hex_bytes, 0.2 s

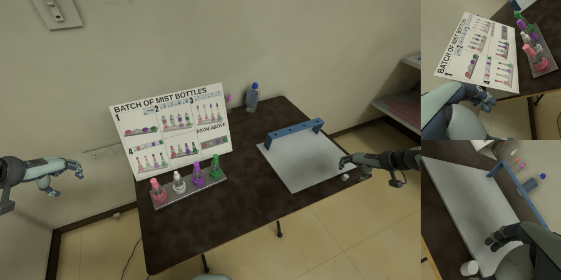R 530 606 380, 0 100 -1, -61 1 79, 51, tips 12 7 105, 20 71 106, 5 71 105, -8 34 55. L -382 450 247, -1 100 -1, -50 -1 -87, 49, tips 12 -8 104, 20 -70 105, 5 -70 105, -8 -34 55. Base. Head 0 48. Camera 661, 0 74 67, 100 0 0

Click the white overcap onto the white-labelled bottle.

7D980D89280080080083E8008518008017B98008007B08008008008007FF80580080080080062A800800800800800800800800800800800800800800800800800
